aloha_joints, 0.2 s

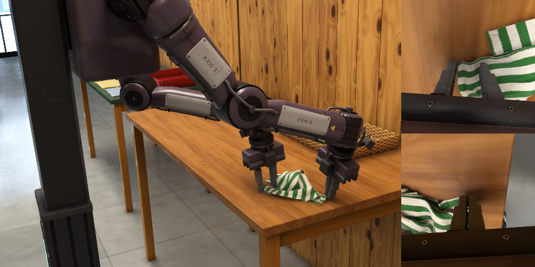R joints 32 1 0 41 -47 -67 -139, 565 -129 19, -1 26 -97, 6 -96 -26, 2. L joints 14 3 -37 73 -30 -76 -26, 450 8 15, 11 0 -99, 99 -2 11, 32. Torso joints 880. Base. Camera -193 -1099 588, 36 88 -30, 92 -39 -6
[0.248, 0.052, -0.642, 1.272, -0.522, -1.319, -0.449, 0.29, 0.565, 0.023, -0.003, 0.719, -0.818, -1.178, -2.433, 0.02, 0.880, 0.000, 0.000, 0.000]

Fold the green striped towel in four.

[0.263, 0.052, -0.646, 1.257, -0.515, -1.307, -0.451, 0.29, 0.567, 0.023, -0.006, 0.714, -0.814, -1.176, -2.435, 0.02, 0.880, 0.000, 0.000, 0.000]
